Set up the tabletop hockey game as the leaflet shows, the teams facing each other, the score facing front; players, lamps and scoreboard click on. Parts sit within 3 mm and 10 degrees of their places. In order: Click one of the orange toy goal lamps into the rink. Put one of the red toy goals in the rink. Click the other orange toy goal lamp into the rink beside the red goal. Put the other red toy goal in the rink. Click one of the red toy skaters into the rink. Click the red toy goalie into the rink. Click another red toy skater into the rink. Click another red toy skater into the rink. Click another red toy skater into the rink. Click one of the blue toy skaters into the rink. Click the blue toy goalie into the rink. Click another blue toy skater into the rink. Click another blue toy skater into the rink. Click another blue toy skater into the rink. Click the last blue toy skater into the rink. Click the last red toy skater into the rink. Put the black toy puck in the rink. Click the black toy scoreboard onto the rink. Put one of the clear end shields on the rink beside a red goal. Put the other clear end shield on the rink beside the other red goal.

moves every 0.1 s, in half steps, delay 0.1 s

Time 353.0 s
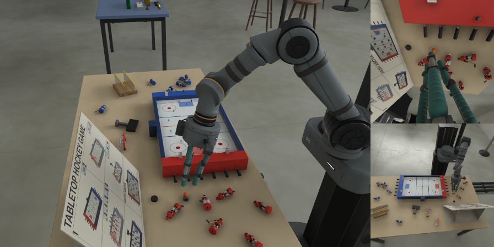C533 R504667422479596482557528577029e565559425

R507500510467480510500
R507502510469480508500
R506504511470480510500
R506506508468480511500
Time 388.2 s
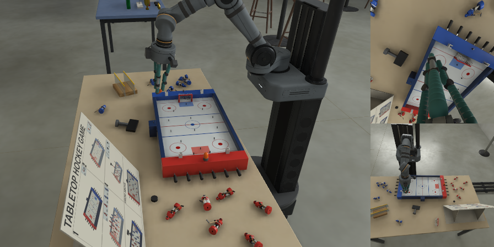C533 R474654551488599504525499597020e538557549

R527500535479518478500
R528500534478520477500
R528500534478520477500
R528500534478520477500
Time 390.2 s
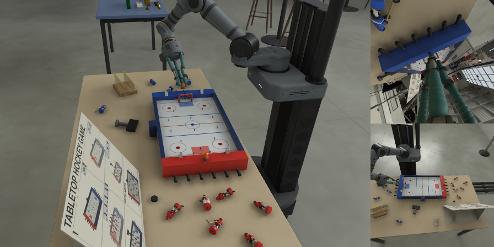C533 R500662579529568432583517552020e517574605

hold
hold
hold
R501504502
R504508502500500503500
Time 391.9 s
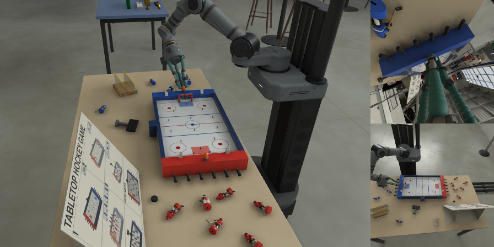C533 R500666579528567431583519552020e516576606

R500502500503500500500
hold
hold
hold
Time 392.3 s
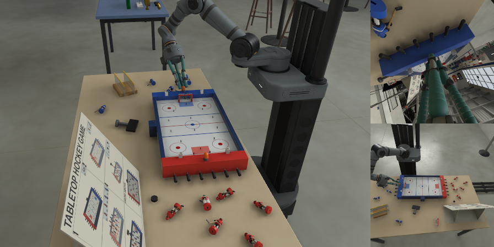C533 R500666579527568431583519552020e516576606

hold
R500500500
hold
R500498500
hold
R500498500502500499500
hold
R500498500500500500512
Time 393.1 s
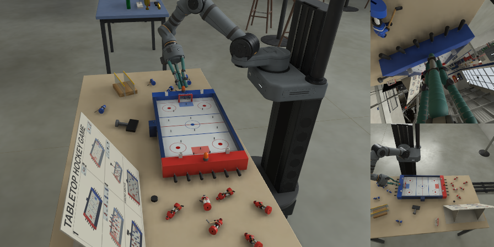C533 R500666579527568432583519552020e516575605

hold
hold
hold
R500500503
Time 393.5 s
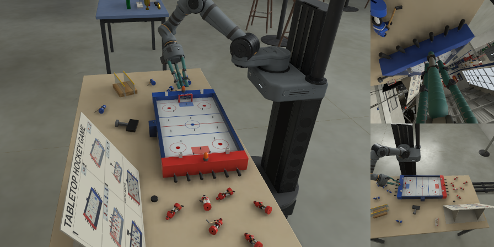C533 R500666579527568432583519552032e517575605

R495488514503500500500
R490474523507498502500
R491466524512498506500
R492464519520498510500
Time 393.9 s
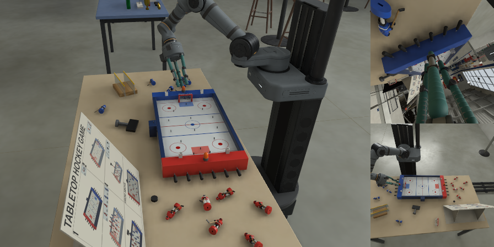C533 R499663582527570434583518553032e517573605

R495464516527498512500
R497464512530498513500
R497466512531496514500
R495466514532496516500
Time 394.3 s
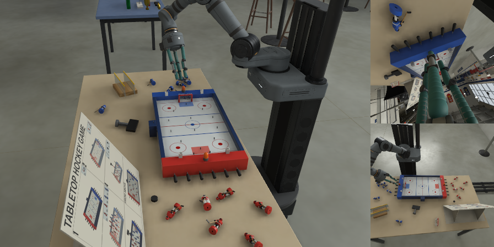C533 R498655585521583449581514557032e525563597

R496466515531496514500
R498466517531498514500
R497466520532498513500
R496466518532496513500
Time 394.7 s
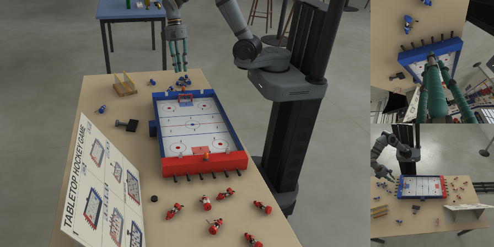C533 R497647589512595471578509562032e536554585

R494470519531496514500
R494472519527498512500
R499478516522498509500
R498486511515498506500
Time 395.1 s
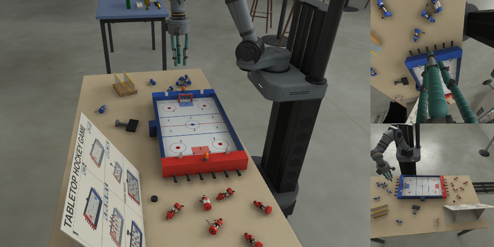C533 R496640593503600493577502564032e545549575

hold
hold
hold
B500504500
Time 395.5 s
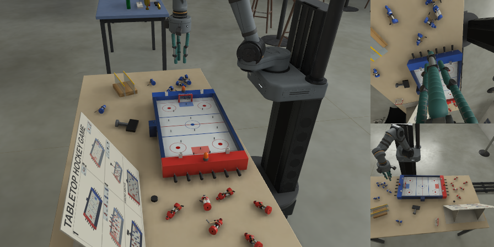C533 R496639595500600500576500565032e548548572

B500517500
B500532500
B500543500
B500544500
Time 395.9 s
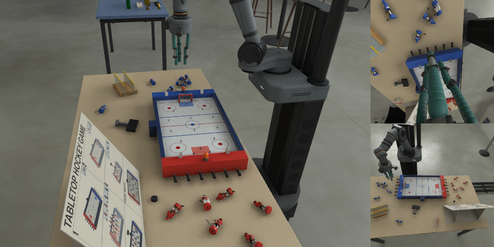C533 R497639589500600499576500565032e549548566

B500536500
B500519500
hold
hold
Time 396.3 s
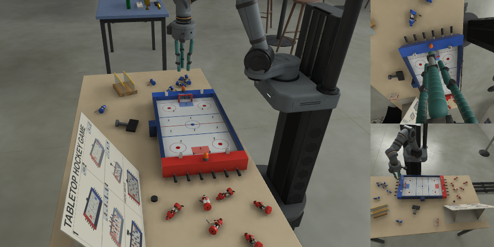C533 R500638572500600501576499565032e552548550

hold
hold
hold
hold
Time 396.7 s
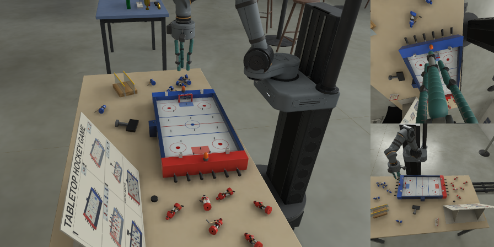C533 R500639573500600500576500565032e552548551

hold
hold
R499500496500502500504
R489498478494512502500
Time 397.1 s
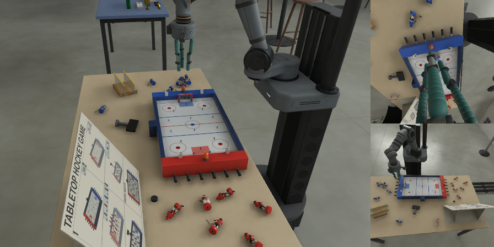C533 R500639573500600500576500565032e552548551

R477498460488522504500
R471498449485528504500
R471500444482532503500
R469502443482534506500
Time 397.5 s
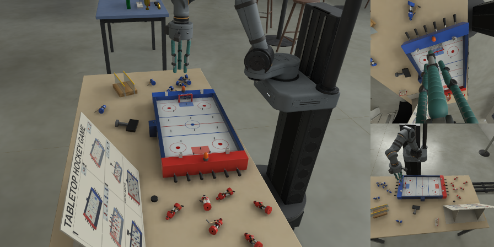C533 R496638566498600493584506553036e550548550

R469504443482534506500
R469506443484532505500
R467508443484532505500
R467508443482532506500
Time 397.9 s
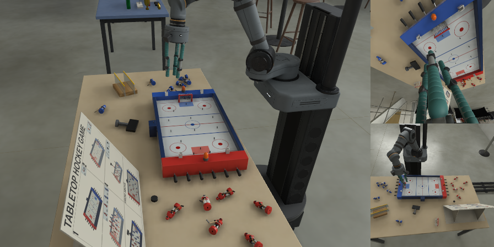C533 R489639554491598482595514529036e549550548

R468508441482532506500
R468508444482534506500
R468510444482534506500
R469510443482532506500
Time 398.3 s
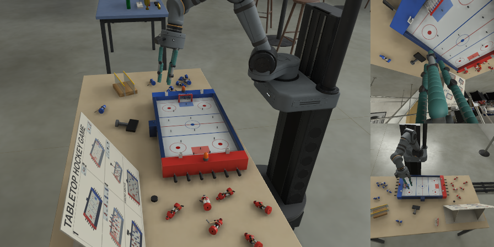C533 R481641541481594473598520502036e548551545

R468510444485532506500
R468510444485534506500
R468510444482534506500
R466510445482532506500
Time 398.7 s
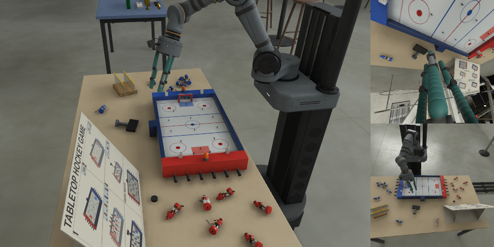C533 R473643529470590467594522475036e548552541

R466512445484532505500
R468512444484534505500
R469512446483534508500
R469512446483532508500
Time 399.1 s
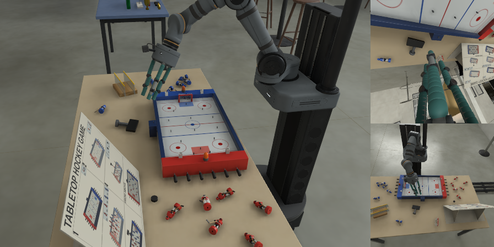C533 R466646517459584465584520450036e547555535

R467512447485532506500
R465512447484534505500
R466512445482534506500
R467512447483534508500
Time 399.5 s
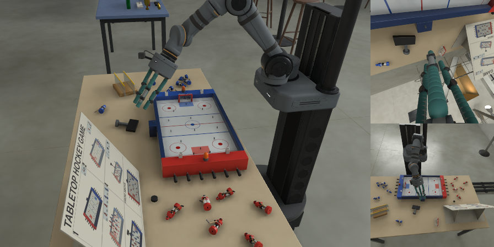C533 R458649505447578467568516428036e546558528

R467514447485534506500
R467514447485534506500
R467514447485532506500
R469516448485532506500
